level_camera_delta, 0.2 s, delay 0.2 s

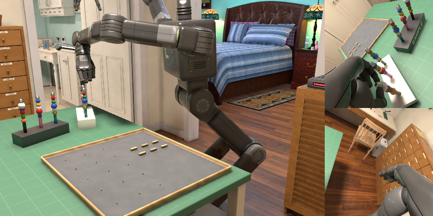R -382 -55 1680, 0 100 0, -97 0 -26, 96, tips 15 -12 123, 21 106 124, 4 106 125, -13 107 122, -28 104 102. L -348 281 1319, 1 100 0, -29 0 96, 3, tips 18 -33 106, 18 -58 108, 6 -44 71, -10 -40 63, -21 -39 57. Base. Camera 423, 0 28 96, 100 1 0

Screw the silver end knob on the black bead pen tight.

R501500499500500500500 L499501498501588500497t501496498i501505498m500500495r500500495l500499496 B500500500
